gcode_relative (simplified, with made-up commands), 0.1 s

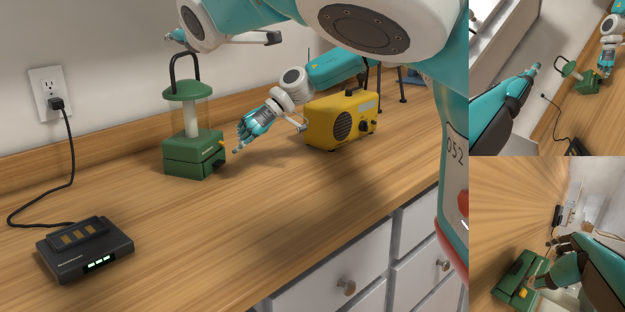R 353 -372 76, 61 -28 -74, 42 91 0, 36, tips 10 -1 82, 10 62 83, 4 29 48, -6 26 42, -14 26 38. L 378 -113 283, 18 -45 -88, -34 81 -48, 19, tips 37 -69 49, 18 -95 64, 3 -101 68, -11 -95 64, -26 -82 56. Camera 280 430 390, 11 -92 -39, -99 -9 -7

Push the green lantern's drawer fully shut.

T1 G91 G1 X-6.9 Y2.4 Z6.8 A-0.1 B0.2 C-0.1 S36.0
T2 G91 G1 X0.5 Y0.2 Z-0.1 A0.0 B0.0 C0.0 S19.1
